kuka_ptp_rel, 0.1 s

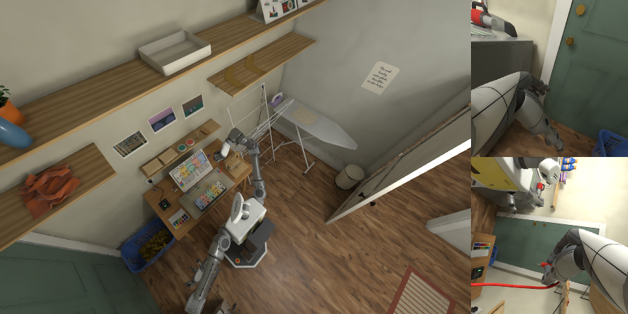R joints 98 61 -13 101 131 -81 -59, 454 -95 1500, 58 60 -56, -71 71 3, 0, tips 18 41 123, 19 61 124, 7 48 68, -11 46 60. L joints -54 81 -40 137 -26 -102 -141, 117 582 800, 59 47 -66, 59 -81 -4, 104, tips 9 10 133, 25 -112 135, 6 -113 135, -11 -113 131. Torso joints 677. Base. Camera -158 308 2603, 38 -39 -84, -72 -70 0

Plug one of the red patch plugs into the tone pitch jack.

R: PTP_REL {A1 -2.75, A2 -0.06, A3 0.43, A4 0.90, A5 -0.22, A6 0.11, A7 -1.68}
